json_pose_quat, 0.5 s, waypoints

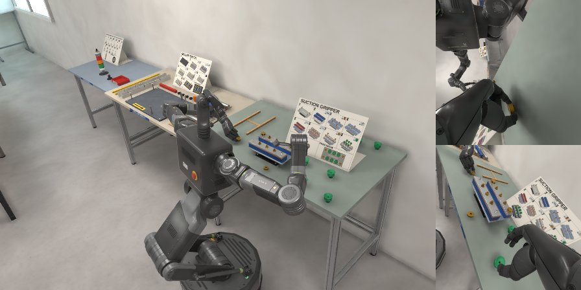R 378 -260 1003, 0 0 -100, 70 71 0, 47, tips 15 16 125, 24 77 126, 6 77 126, -10 40 66, -21 39 59. L 395 288 866, 55 -48 -68, 66 75 0, 13, tips 16 -27 124, 15 -63 125, 7 -45 63, -10 -43 55, -22 -42 51. Base. Camera -577 -1288 2066, 39 74 -55, 85 -52 -11
{"right": {"position": [0.378, -0.260, 1.003], "rotation": [0.001, -0.380, -0.925, 0.001], "gripper": 0.047, "thumb": [0.015, 0.016, 0.125], "index": [0.024, 0.077, 0.126], "middle": [0.006, 0.077, 0.126], "ring": [-0.010, 0.040, 0.066], "little": [-0.021, 0.039, 0.059]}, "left": {"position": [0.395, 0.288, 0.866], "rotation": [0.375, 0.325, 0.857, -0.140], "gripper": 0.013, "thumb": [0.016, -0.027, 0.124], "index": [0.015, -0.063, 0.125], "middle": [0.007, -0.045, 0.063], "ring": [-0.010, -0.043, 0.055], "little": [-0.022, -0.042, 0.051]}, "base": [0.000, 0.000, 0.000]}

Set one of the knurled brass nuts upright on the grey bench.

{"right": {"thumb": [0.015, 0.015, 0.125], "middle": [0.006, 0.078, 0.126]}, "left": {"position": [0.395, 0.288, 0.864], "gripper": 0.000, "thumb": [0.016, -0.028, 0.124], "index": [0.015, -0.063, 0.126], "ring": [-0.010, -0.044, 0.055], "little": [-0.021, -0.041, 0.051]}}
